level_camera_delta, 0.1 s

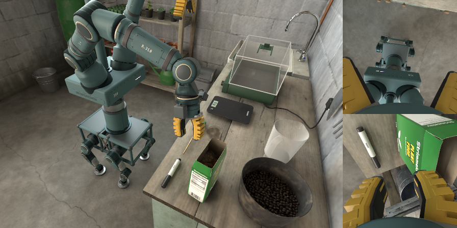R 70 431 429, 10 93 -35, 83 -27 -48, 37. L 60 186 855, 0 100 0, -45 0 -89, 87. Camera 635, 2 64 77, 100 -3 0

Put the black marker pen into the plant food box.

R488527515488500515503 L500500500500500500501
